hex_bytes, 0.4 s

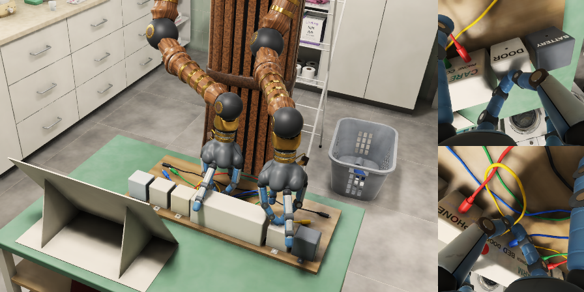R 36 944 1184, -8 98 -18, 90 0 -43, 0, tips 0 -6 179, 128 0 172, 0 14 179, -140 0 162. L 211 899 1018, 2 98 -22, 100 -1 8, 0, tips 0 6 178, 116 0 177, -1 -6 178, -116 0 177. Camera 1854, 3 55 84, 100 -5 0

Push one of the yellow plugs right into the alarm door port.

800800800800800800FFF8008047E98008008008008008007F780D7FA800800800800800800FFF800800800800800800800800800800800800
